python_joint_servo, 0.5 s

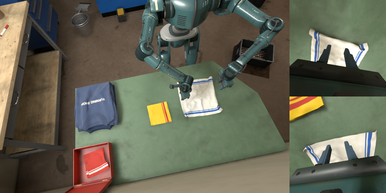R joints 93 21 -120 83 97 -62 -29, 500 -105 858, 1 0 -100, -100 3 -1, 41. L joints 88 33 -102 91 88 -77 -33, 490 147 910, 0 0 -100, 100 -2 0, 41. Torso joints 425. Base. Camera 876 -348 1843, -39 -2 -92, 14 99 -8
right.servo_j([1.620, 0.367, -2.089, 1.442, 1.688, -1.076, -0.503])
right.gripper.move(0.041)
left.servo_j([1.529, 0.584, -1.772, 1.588, 1.531, -1.352, -0.576])
left.gripper.move(0.041)
torso.move(0.425)
base.move(0.000, 0.000, 0.000)

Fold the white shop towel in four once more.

right.servo_j([1.542, 0.337, -2.095, 1.377, 1.645, -1.036, -0.487])
left.servo_j([1.508, 0.566, -1.776, 1.540, 1.521, -1.333, -0.629])
